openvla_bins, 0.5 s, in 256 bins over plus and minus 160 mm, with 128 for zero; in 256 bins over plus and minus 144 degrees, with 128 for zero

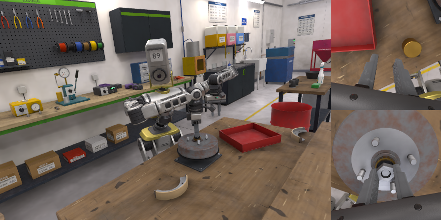R 160 119 1021, 10 95 29, -10 30 -95, 25. L 306 24 1207, 10 96 28, -100 9 3, 27. Base. Camera 567, -10 -95 -28

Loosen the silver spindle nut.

128 131 129 128 123 127 0 128 128 128 128 128 128 63 128 128 128
